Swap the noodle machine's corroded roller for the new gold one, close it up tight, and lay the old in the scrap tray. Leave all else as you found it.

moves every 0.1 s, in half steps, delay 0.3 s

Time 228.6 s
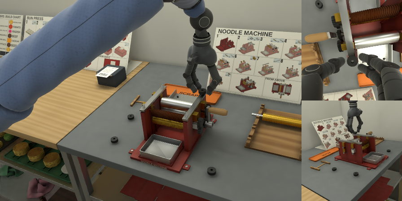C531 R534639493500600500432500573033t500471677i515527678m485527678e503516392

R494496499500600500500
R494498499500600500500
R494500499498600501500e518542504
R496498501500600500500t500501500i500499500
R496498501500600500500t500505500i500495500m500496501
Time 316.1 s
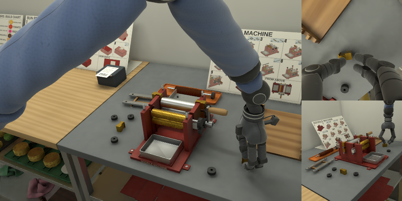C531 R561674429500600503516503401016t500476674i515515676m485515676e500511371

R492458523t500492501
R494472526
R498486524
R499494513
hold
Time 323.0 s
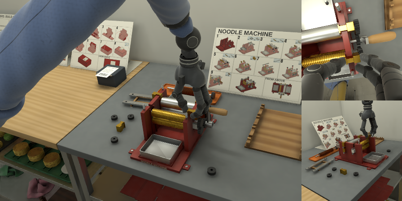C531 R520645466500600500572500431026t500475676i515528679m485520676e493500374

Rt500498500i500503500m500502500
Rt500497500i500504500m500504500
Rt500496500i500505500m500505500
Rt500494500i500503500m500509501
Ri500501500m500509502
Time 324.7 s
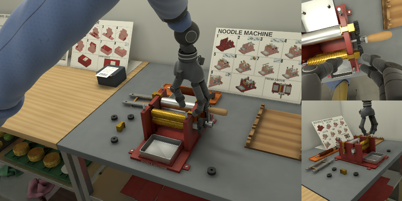C531 R518638467500600500568500427046t500465677i515534678m485534678e491498372

R383486560500556503500
R383496560500556503500
R383506560501558502500
R386518557501556502500e518530580
R391528554500554503500e514528588
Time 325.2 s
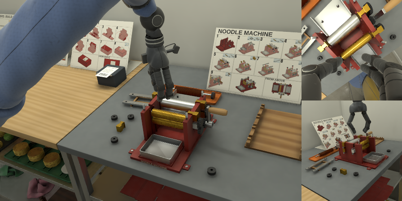C531 R492630481501600500526500404047t500465677i515534678m485534678e492499379

R403538547500550503500e512532585
R418548540501546502500e520548579
R430556533501544502500e523554572
R441570528502544503500e517554574
R450582523502546503500e492520577
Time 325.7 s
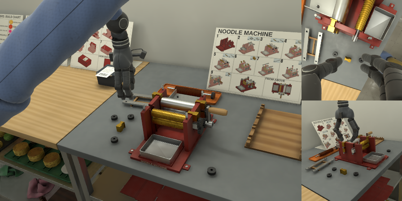C531 R463636496501600499476499403047t500464677i515534678m485534678e495505402

R464584516503542500500e486512569
R479576508503536500500e500530552
R490560500501524502500
R499540498
R500518497
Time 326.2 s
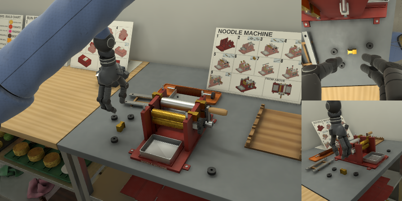C531 R449655504501600499440500420047t500464677i515534678m485534678e494511424

R498504497503500500500
hold
hold
R499514498t500501500
R500534497i500499500m500499500
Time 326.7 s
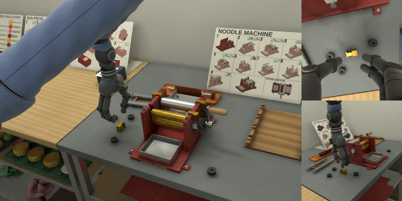C531 R448665504500600500432500427047t500464677i515534678m485534678e496517428

R500542497
R500540497t500505500i500496500m500496500
R500532497t500513500i500489500m500488500
R498522497i500489500m500488500
R498510497t500506500i500490500m500494500
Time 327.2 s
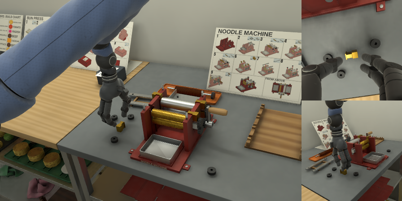C531 R448671504500600500432500427046t500465677i515534678m485534678e496520431

Rt500499499i500501500m500495500
Rt500506498i500497499m500499499
Rt500510497i500495498m500497499
R499498498t500512497i500492498m500496498
Ri500491498
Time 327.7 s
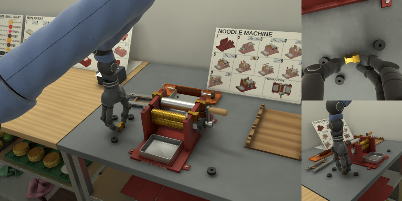C531 R448677504500600500432500427030t500473678i515528679m485523678e497523434

R499492498500502500500i500490497m500497499
R499470498500512500500
R500444497500524500500t500508497i500489497
R510416493500546500500e518494443
R521398488500566500500e525498425
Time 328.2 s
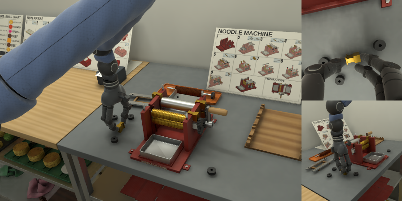C531 R448677504500600500431500427025t500476677i515530679m485518676e497523433

R533398484500574500500e523496422
R543406481497572500500
R549414479497572500500e508486433
R557418476497574500500e482444434
R568420471497576500500e469428433
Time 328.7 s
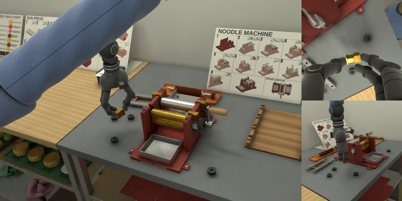C531 R453656502500600501406500465024t500477676i515530679m485517676e502521417

R575422468499576498500e480452431
R579434466499576498500
R577460467497570500500
R561494476497556500500
R538520485499538498500
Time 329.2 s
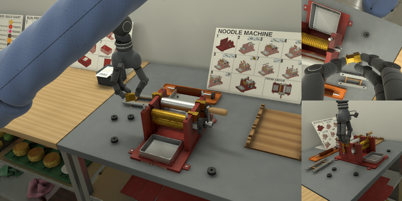C531 R469635496500600501405500532024t500477676i515530679m485517676e499509397

R514530492499518498500
R499524496t500507498i500487496
R496510498
hold
R498496497
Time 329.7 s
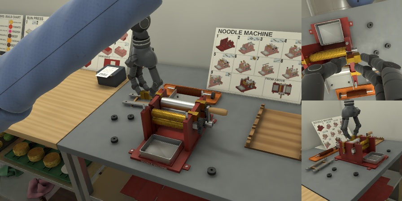C531 R483635491499600500428499569024t500477676i515530679m485517676e502513388

hold
hold
hold
hold
hold
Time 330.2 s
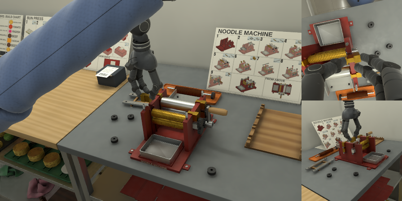C531 R483637491500600500428500569025t500476677i515530678m485517676e502514389

R499504496500502500500
R501514492500504500500
R500516493
R499512496
R498508497
R496506498
R497502500
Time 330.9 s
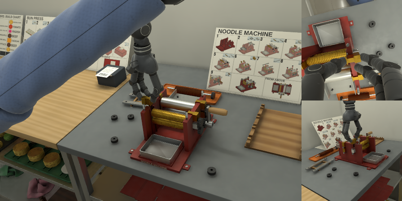C531 R483640490500600500429500570025t500476677i515530678m485517676e503516389

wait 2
R498496497
R498498497
R498506497
R497514500
R497518500
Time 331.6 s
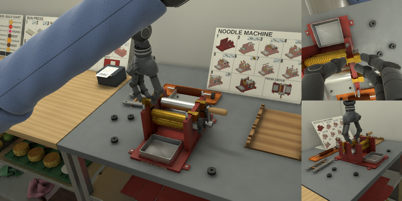C531 R483642490500600500429500570025t500476677i515530678m485517676e504517389

R499516498t500505499i500491498
R498508497t500502499i500497499
Rt500499500i500501500m500501500
Rt500498500i500502500m500502500
Rt500497500i500503500m500503500
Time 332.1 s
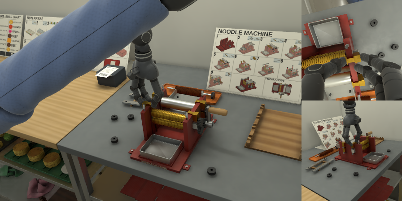C531 R483646490500600500429500570025t500476677i515530678m485518676e505520391

R499496498500502500500t500496500i500504500m500504500
Rt500492500i500506500m500510501
Ri500503499m500510501
Ri500499499m500509501
Ri500496500m500505501
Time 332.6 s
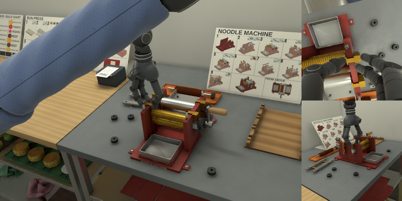C531 R483646490500600500429500571032t500472677i515533679m485521676e505520391

Ri500497500
hold
hold
R497474500e493486497
R497454502500502500500t500505500i500496500m500496500
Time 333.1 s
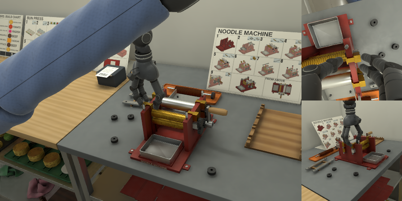C531 R483646490500600500429500571044t500466677i515533678m485532678e505520391

R493448517500520500500t500506500i500495500m500495500
R487460537500540500500t500506500i500495500
R484482556500552500500t500502499i500499500m500499500e510526555
R483504566500556500500t500505498i500497499m500497499e513538567
R483512572500556500500t500501500i500498500m500499500e506532574
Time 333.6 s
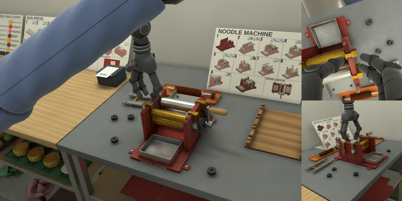C531 R483638493500600500437500577036t500470677i515529678m485528678e503516391

R482516567500556500500t500503500m500498500e494512573
R479518564502556499500t500505499i500496499m500497499e482494574
R480522564503556500500t500499500i500499500m500500501e475486575
R481526566503556500500
R482532567503558500500t500496501i500501501m500501501
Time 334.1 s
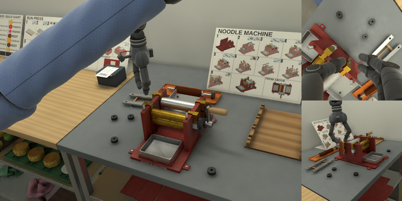C531 R479641511500600499483501599029t500474676i515526678m485526678e503520408

R483536569503560500500
R483542572503546500500
R481548573503522500500
R482554567504506499500
R486556549
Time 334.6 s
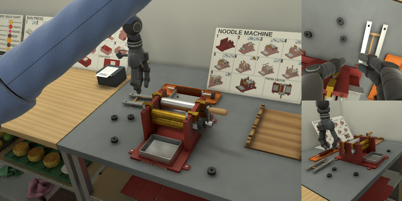C531 R474650529500600499535501594031t500473676i515526678m485526678e497520429

R491550529
R495538511
R498522501
hold
hold
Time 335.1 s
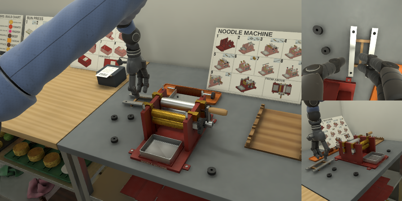C531 R470665543500600499541501591031t500473676i515526678m485526678e491525448

R498496497
hold
hold
R498514497
R498532497
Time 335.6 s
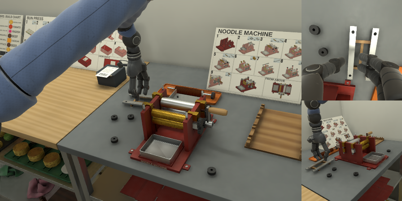C531 R470667543500600500540500592031t500473676i515526678m485526678e492527448

R498542497
R496538498t500504500i500495500m500495500
R498530497t500505500m500494500
R498520497i500495500
R498510497t500505500i500494500m500494500
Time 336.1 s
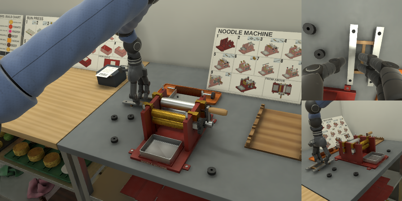C531 R470673543500600500540500592031t500473676i515526678m485526678e492530451

Rt500505500
Rt500501499i500498499m500498499
Rt500507497i500494497m500493497
Rt500514494i500488495m500488495
Rt500520491i500485494m500484494
R499492498t500521490i500484493m500484493
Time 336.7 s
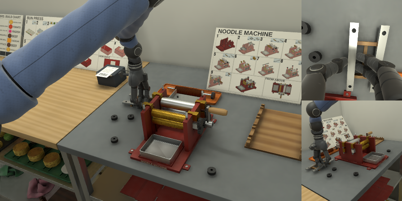C531 R470679543500600500540500592017t500479677i515519679m485519679e492533452

R499472498500498500500t500522490i500483493m500483493
R499448496500492500500t500521491
R502420479500468500500
R507404458499444498500
R512402445499434498500e512456435
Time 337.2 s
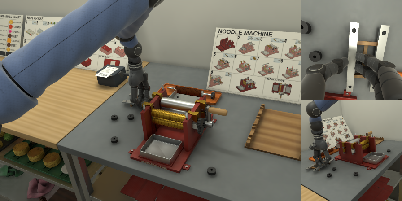C531 R470678543500600500540500592014t500481675i515518677m485518677e492532451

R513410439499434498500
R516420437499436498500
R516424437497436500500
R517428434497438500500
R516430430497438500500
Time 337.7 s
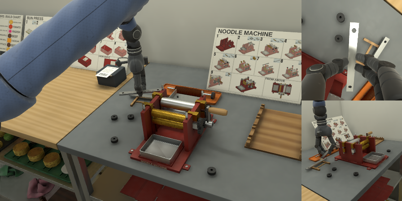C531 R473656533500600501495499600014t500481675i515518677m485518677e495521435

R517432428499438498500e484446430
R516436427499440498500e477440433
R518440426497442500500e481450432
R515462432497448500500
R515490445499456498500
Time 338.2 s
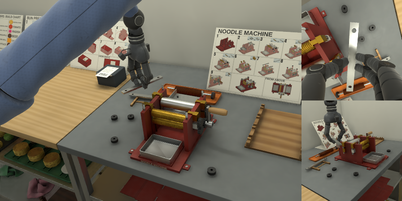C531 R477639517500600501446499584014t500481675i515518677m485518677e496510413

R507512465497472500500
R502522486497488500500
R499518496
hold
hold
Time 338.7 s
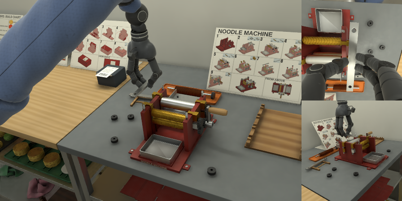C531 R482632500500600501413499550014t500481675i515518677m485518677e494502398

hold
hold
R497496500
hold
hold
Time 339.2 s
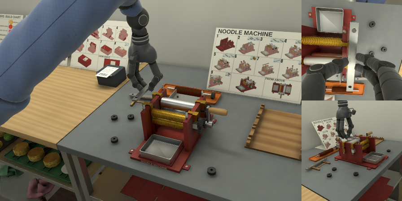C531 R482634500500600500413500549014t500481675i515518677m485518677e495503399

hold
R512502489
R527510483500498500500
R529514482
R519514486
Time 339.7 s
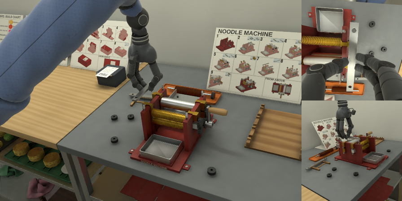C531 R482634500500600500413500549014t500481675i515518677m485518677e495503399

R509514491
R502512496
hold
R497498500
hold
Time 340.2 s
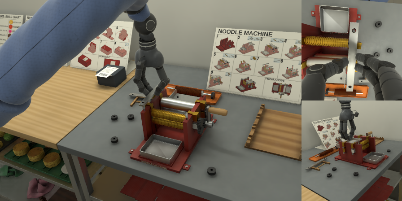C531 R488639497500600500412500548014t500481675i515518677m485518677e497506397

hold
R498504497
R498512497
R498516497
R497514500t500516494i500487496m500486495
Rt500505498i500495499m500495499
